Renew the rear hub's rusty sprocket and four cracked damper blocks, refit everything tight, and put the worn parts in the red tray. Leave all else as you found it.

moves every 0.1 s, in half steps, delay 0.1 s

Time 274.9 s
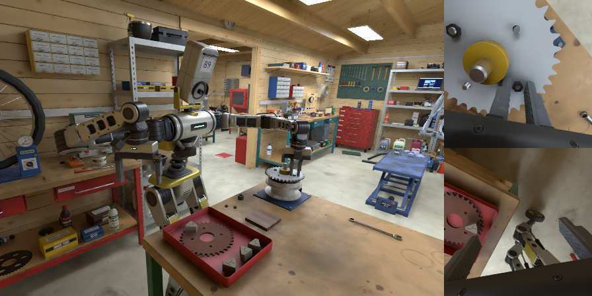C515 R436577419500600500400500507110e373550440 L583597494500600500599500486019e564547564

L500500500500382500500e500492500
L500500500500382500500
L500500500500382500500
L500500500500382500500
L500500500500384500500
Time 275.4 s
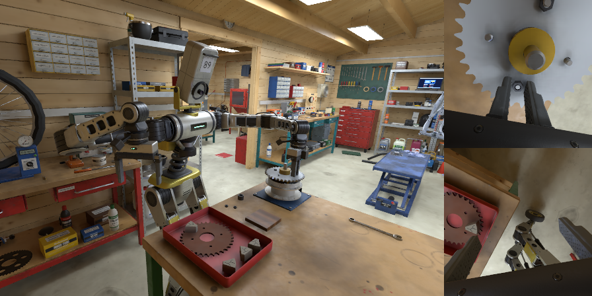C515 R436577419500600500400500507110e373550440 L583597494500600500558500582019e564546564

L500500500500384500500
L500500500502382500500
L500500500502382500500
L500500500500382500500
L500500500500382500500
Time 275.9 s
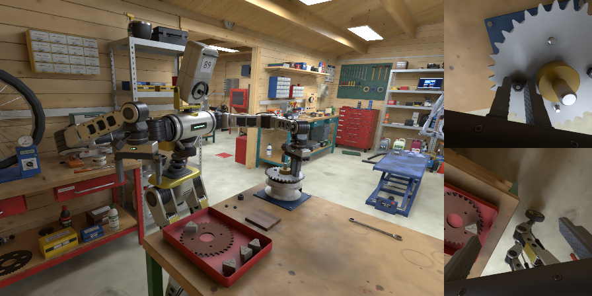C515 R436577419500600500400500507110e373550440 L583597494500600500455500589019e563546564

L500500500500390500500
L500500500500432500500
L500500500500476500500
L500500500500496500500
hold
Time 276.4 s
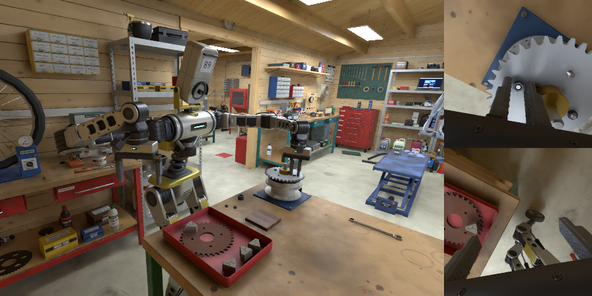C515 R436577419500600500400500507110e373550440 L583597494500600500411500545019e564546564

hold
L500500500500500500481
hold
hold
hold
L500500500500508500500
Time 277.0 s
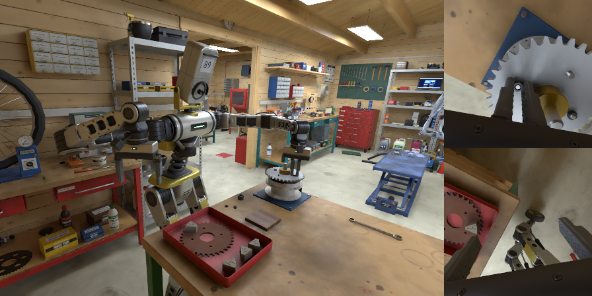C515 R436577419500600500400500507110e373550440 L583597494500600500410500544012e564546564

L500500500500550500500
L500500500500592500500
L500500500500612500500
L500500500500616500500
L500500500500618500500
